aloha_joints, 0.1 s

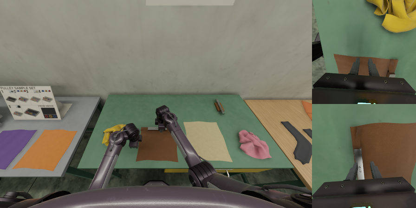R joints 18 -7 -20 71 -10 -90 -58, 513 -39 939, 0 0 -100, -100 1 0, 37. L joints -6 3 -9 100 -42 -88 -40, 407 132 933, 8 -1 -100, 100 -2 8, 24. Torso joints 944. Base. Head 0 49. Camera 134 1 1653, 66 0 -75, 0 -100 0
[-0.107, 0.050, -0.158, 1.740, -0.733, -1.535, -0.695, 0.22, 0.314, -0.121, -0.351, 1.237, -0.177, -1.571, -1.017, 0.33, 0.944, 0.000, 0.000, 0.000, -0.002, 0.849]

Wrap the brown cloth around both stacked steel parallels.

[-0.135, 0.044, -0.175, 1.761, -0.731, -1.550, -0.681, 0.19, 0.203, -0.083, -0.351, 1.382, -0.193, -1.601, -1.011, 0.30, 0.944, 0.000, 0.000, 0.000, -0.004, 0.847]
